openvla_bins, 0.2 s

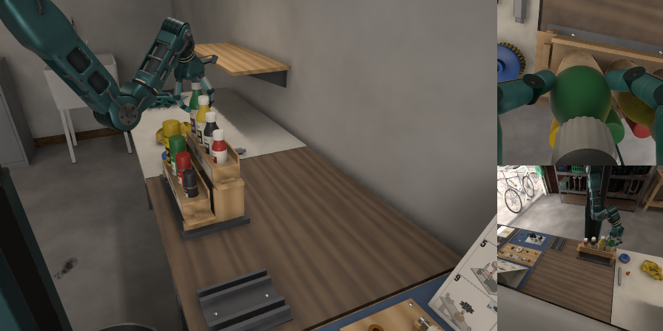R -162 -195 1070, 15 84 52, 7 51 -86, 51, tips 0 -34 152, 30 17 152, -29 17 152. Base. Camera 619, -1 -88 -47

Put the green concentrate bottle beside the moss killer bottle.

129 130 129 128 128 128 63 128 128 128 128 128 128 128 128 128 128 128 128
